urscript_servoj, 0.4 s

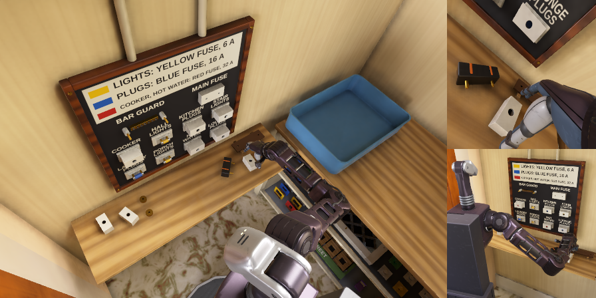R joints -28 53 28 99 50 -54 12, 361 -502 855, 0 0 -100, 95 -32 0, 81, tips 13 -11 103, 20 88 105, 5 90 105, -8 34 56, -18 33 50. Torso joints 700. Base. Camera 95 136 1906, 31 -46 -83, -76 -65 8
servoj([-0.4858, 0.9304, 0.4960, 1.7358, 0.8772, -0.9506, 0.2162])
rq_move(0)
set_thumb([0.013, -0.011, 0.103])
set_index([0.020, 0.088, 0.105])
set_middle([0.005, 0.090, 0.105])
set_ring([-0.008, 0.034, 0.056])
set_little([-0.018, 0.033, 0.050])
set_torso([0.700])
set_base([0.000, 0.000, 0.0000])

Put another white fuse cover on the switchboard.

servoj([-0.4719, 0.9260, 0.4760, 1.7281, 0.8658, -0.9434, 0.2197])
rq_move(13)
set_thumb([0.013, -0.006, 0.104])
set_index([0.020, 0.083, 0.105])
set_middle([0.005, 0.085, 0.105])
set_little([-0.018, 0.033, 0.049])
set_base([0.000, 0.000, -0.0001])
